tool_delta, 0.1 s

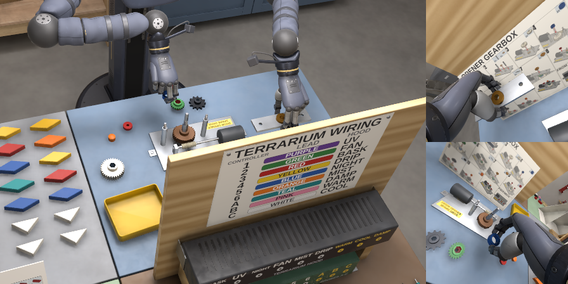R 50 1443 1330, 0 100 -1, 36 -1 -93, 24, tips 15 26 125, 24 66 125, 6 65 126, -10 42 56, -22 41 51. L 374 1349 1182, 1 100 -2, -37 2 93, 39, tips 15 -19 124, 24 -72 126, 7 -73 125, -10 -43 56, -22 -42 51. Camera 1571, 10 78 62, 99 -13 0

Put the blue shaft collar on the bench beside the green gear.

R492472544501500500485t501511498i499496499m500494498r500502499l500501499 L500500500500500500485t501480496i499510498m500509497r500500500l500500500
